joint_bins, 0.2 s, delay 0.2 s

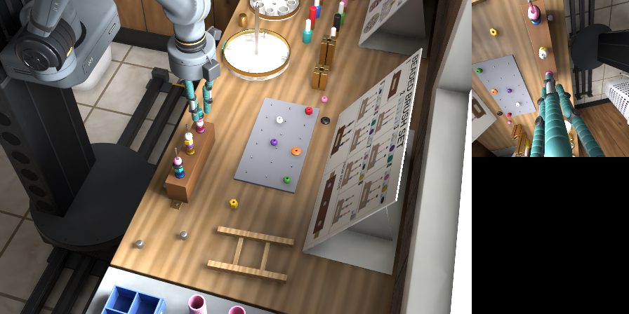R joints 60 -66 19 109 -16 61 50, 469 -103 139, 0 0 -100, -87 -49 0, 25. Torso joints 671. Base. Camera 838 -956 1122, -19 59 -78, 96 29 -2

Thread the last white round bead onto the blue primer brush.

124 133 121 121 122 146 121 50 128 128 128 128
